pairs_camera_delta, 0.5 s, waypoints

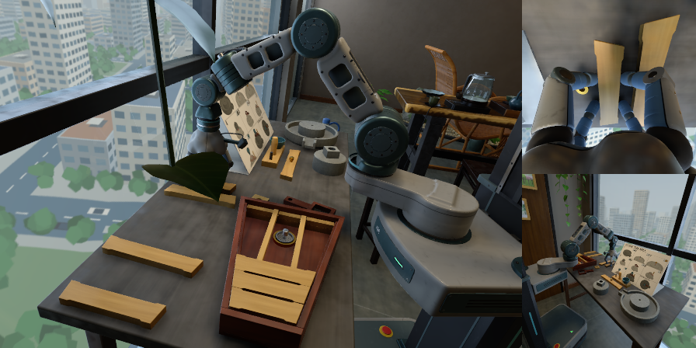R -155 20 930, -10 88 46, -84 17 -51, 57, tips 0 -38 157, 38 0 157, 0 38 157, -38 0 157. Base. Camera 482, 10 -88 -46

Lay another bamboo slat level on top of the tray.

position x=+11 y=-45 z=-35 grip=-15 thumb thumb_x=+0 thumb_y=+7 thumb_z=-2 index index_x=-13 index_y=+0 index_z=-4 middle middle_x=+0 middle_y=-11 middle_z=-4 ring ring_x=+11 ring_y=+0 ring_z=-4 | base forward=-1 left=+0 turn_left=+0.0
